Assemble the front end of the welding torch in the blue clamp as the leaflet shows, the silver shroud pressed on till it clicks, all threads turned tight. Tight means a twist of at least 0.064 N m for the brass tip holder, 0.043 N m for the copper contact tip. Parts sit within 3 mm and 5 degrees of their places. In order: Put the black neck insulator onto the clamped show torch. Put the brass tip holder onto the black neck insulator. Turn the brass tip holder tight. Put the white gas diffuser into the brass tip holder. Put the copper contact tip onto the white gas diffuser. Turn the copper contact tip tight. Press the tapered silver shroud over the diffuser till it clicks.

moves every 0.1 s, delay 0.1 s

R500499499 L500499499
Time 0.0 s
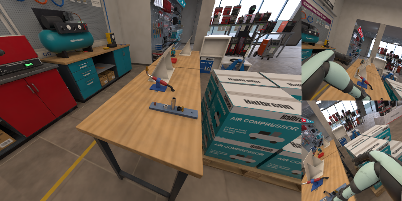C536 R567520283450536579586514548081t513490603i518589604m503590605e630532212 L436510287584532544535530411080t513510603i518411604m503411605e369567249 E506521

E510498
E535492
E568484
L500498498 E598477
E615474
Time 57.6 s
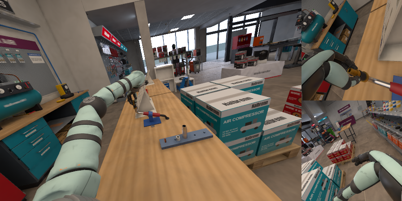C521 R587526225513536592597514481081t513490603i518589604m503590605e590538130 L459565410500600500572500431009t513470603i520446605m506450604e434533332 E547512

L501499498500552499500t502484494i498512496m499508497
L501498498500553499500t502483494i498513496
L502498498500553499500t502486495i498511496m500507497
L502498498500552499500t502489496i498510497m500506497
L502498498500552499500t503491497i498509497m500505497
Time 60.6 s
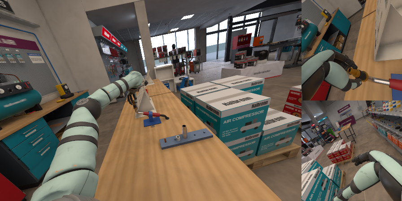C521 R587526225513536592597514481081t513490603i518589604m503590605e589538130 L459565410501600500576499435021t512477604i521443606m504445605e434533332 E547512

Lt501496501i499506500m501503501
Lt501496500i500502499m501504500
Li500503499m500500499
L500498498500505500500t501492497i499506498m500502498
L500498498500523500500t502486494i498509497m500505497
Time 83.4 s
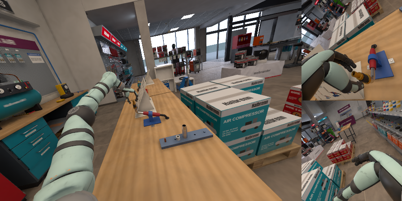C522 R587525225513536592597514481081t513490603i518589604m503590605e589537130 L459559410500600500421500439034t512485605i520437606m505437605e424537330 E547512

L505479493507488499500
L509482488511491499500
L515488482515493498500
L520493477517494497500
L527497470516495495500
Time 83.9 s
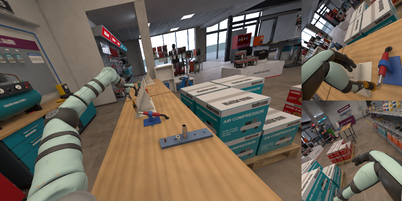C522 R587525225513536592597514481081t513490603i518589604m503590605e589537130 L465551404501597523437518425034t512485605i520437606m505437605e410534319 E547512

L533501466512495494500
L536505464506495494500
L538507464501495494500
L538509464498495494500
L536512464497495494500
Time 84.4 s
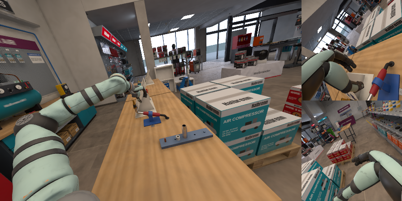C521 R587525225513536592597514481081t513490603i518589604m503590605e589537130 L483554387507594534447532422034t512485605i520437606m505437605e406532315 E547512

L535513465497495494500
L535515466496495494500
L534519467495495495500
L534522469492495498500
L532525471488494501500e534511527
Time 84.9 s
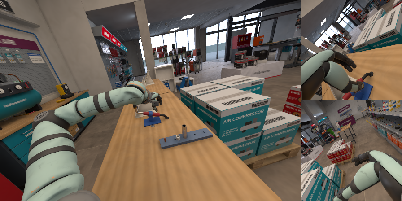C521 R587525225513536592597514481081t513490603i518589604m503590605e589537130 L504565367512596526459529414034t512485605i520437606m505437605e415536324 E547512

L529528474485493503500e538510525
L525532478485493506500
L520535483486494507500
L512535489490494505500
L506533493494495503500
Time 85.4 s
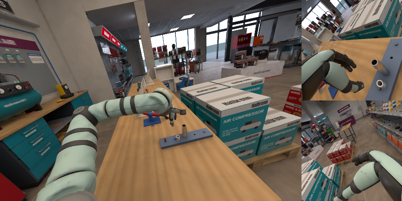C521 R587525225513536592597514481081t513490603i518589604m503590605e589537130 L516582356502600504468504405034t512485605i520437606m505437605e432542334 E547512

L501525497
L499514499
L499506499500500500500
hold
hold
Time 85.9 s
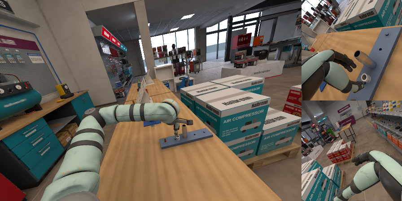C521 R587525225513536592597514481081t513490603i518589604m503590605e589538130 L517592354500600500471500404034t512485605i520437606m505437605e435545336 E547512

hold
hold
L498498500
L498497501
hold
hold
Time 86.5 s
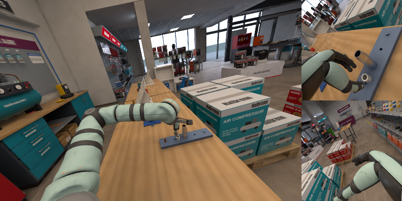C521 R587525225513536592597514481081t513490603i518589604m503590605e589538130 L517592355500600500471500404034t512485605i520437606m505437605e434544336 E547512

L500503499
L500508499
L500513499
L500515499
L500514499
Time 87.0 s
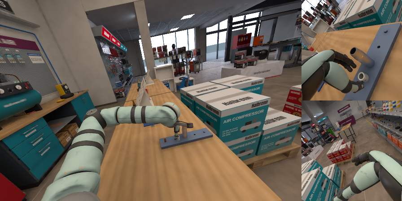C521 R587525225513536592597514481081t513490603i518589604m503590605e589537130 L517598355500600500472500404034t512485605i520437606m505437605e435547336 E547512

L499512499
L499508499
L499505499
hold
hold
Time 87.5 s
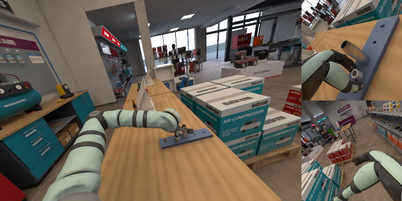C521 R587525225513536592597514481081t513490603i518589604m503590605e589538130 L517602355500600500471500404034t512485605i520437606m505437605e435549336 E547512

hold
L500499500t500494500i500507500m500506500
Lt500489500m500511500
Lt500492500i500507500m500505500
L500498499i500506500m500505500
Li500503499m500502499
Lt501495499i500504499m500505499
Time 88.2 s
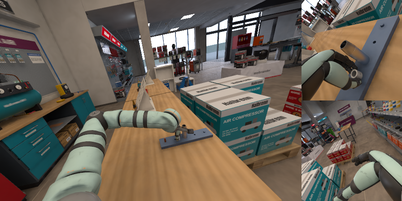C521 R587525225513536592597514481081t513490603i518589604m503590605e589537130 L517602355500600500471500404016t512476605i520447606m505446605e435549337 E547512

Lt501490497i499505498m500506498
Lt501489496i499506498
Lt501490497m500504498
Lt501491498
L499497499
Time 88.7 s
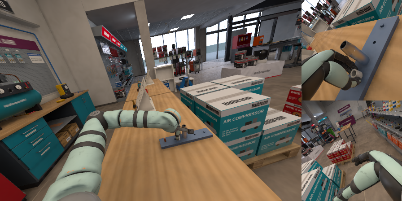C521 R587525225513536592597514481081t513490603i518589604m503590605e589537130 L517602355500600500471500404012t513474604i520447605m505449604e435549337 E547512

L499494499
L499489499
L500485500t501492498
L500481500t501493498i499505499m500502500
L499478499t501494498
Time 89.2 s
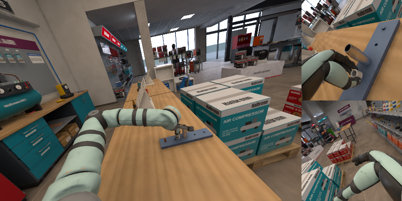C521 R587525225513536592597514481081t513490603i518589604m503590605e589537130 L517596355500600500471500404012t513474604i520447605m505449604e435546336 E547512

L499482499i500504499
L499488499t501495499
L499493499t500496499
Li499503499m500502499
Lm500501499
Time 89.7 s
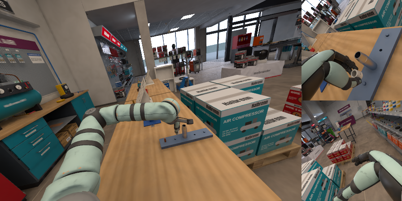C521 R587525225513536592597514481081t513490603i518589604m503590605e589538130 L517591355500600500471500404013t512475604i520448605m506449605e435545336 E547512

Lt501496499
L500497500t501495499
L499487500500499500500t501494498m500502499
L497476501502498499500t501493498i500504499
L492466504506497496500t501492498m500503499
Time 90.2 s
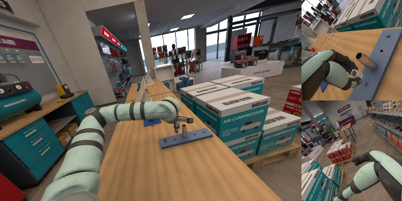C522 R587525225513536592597514481081t513490603i518589604m503590605e589537130 L517586355500600501473501404013t513474604i520448605m506449604e434543335 E547512

L487459508509496494500t501492498i499505499
L481458513511495493500t501491498m499504499
L476461518513495492500t501492498
L472465522513495493500t501493498m500503499
L470469525511496496500t501494499i499504499m500502499
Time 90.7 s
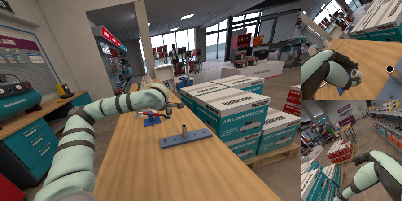C521 R587525225513536592597514481081t513490603i518589604m503590605e589538130 L508567363512597521482522404012t513474604i520447606m505450605e422537329 E547512

L469473527508496499500t501496499
L468476528504495500500i500503499m500501499
L466478529502495501500t500497499
L465480530502495502500i500502499m501500500
L465483531502495502500i499503499m500501500
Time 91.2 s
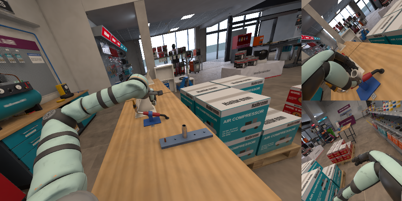C521 R587525225513536592597514481081t513490603i518589604m503590605e589538130 L491553380511594531490532406013t513475604i520448605m505450604e412534321 E547512

L465485531502496502500t501494499
L465486532501495502500t501493498i499504499m499503499
L465488532499495502500
L466491531494495502500
L468494530489494503500
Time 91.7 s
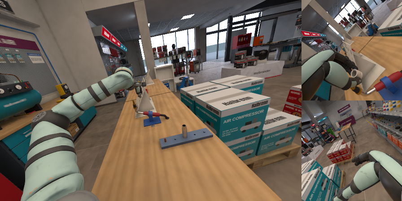C521 R587525225513536592597514481081t513490603i518589604m503590605e589538130 L471547398504595530497530405012t513474604i520447605m505450605e411534320 E547512

L473497526485494504500i499505499
L479502521484495503500e527503519
L486510515486495502500
L491515509489495502500
L495516503494497502500
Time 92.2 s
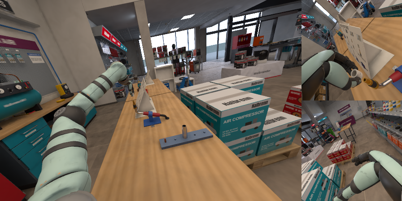C521 R587526225513536592597514481081t513490603i518589604m503590605e589538130 L459551410498600501507502400012t513474604i520447606m505450605e423536329 E547512

L499512500t500495499
L499506499m500502499
Li500504499
Lm501501500
L501498498t501495499
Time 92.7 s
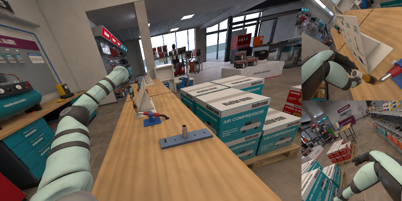C521 R587526225513536592597514481081t513490603i518589604m503590605e589538130 L458555411497600500507500400013t512475604i520448606m505450604e422537329 E547512

L501498498500500499500t501496499i499503499
L500500499501500496500t501497499i499502499
L499501499502500493500m500501499
L498501498502500494500t500498500
L499501498t500495499i500503499
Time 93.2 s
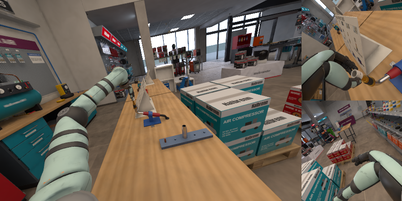C521 R587526225513536592597514481081t513490603i518589604m503590605e589538130 L459556411503600502508502400013t513475604i520448605m506450605e419536327 E547512

L500502499t501491498i499505499m499503499
L500501499
L500502499t501492498
L499503499t501494499i500504499m500502500
L499505499t501495499m500501500
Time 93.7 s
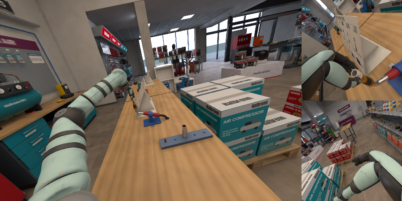C521 R587526225513536592597514481081t513490603i518589604m503590605e589538130 L459557411505600502508502400012t512474604i520448606m505450604e419537327 E547512

L499508499t500496499i500503499
L500507499t501497499m500501499
L501504499t501498500
L501502498t502499500i499502500m501500500
L501501498
